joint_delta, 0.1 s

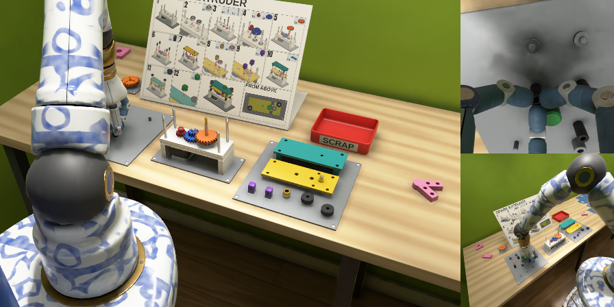R joints -17 39 12 103 -12 39 -10, 484 209 19, 1 1 -100, 70 71 1, 8, tips 0 -13 133, 10 6 133, -10 6 133. Torso joints 503. Base. Camera -343 -363 694, 75 25 -62, 31 -95 -1

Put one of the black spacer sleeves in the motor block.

R500501500500500499500492t500504497i495497497m505496496 B500500500
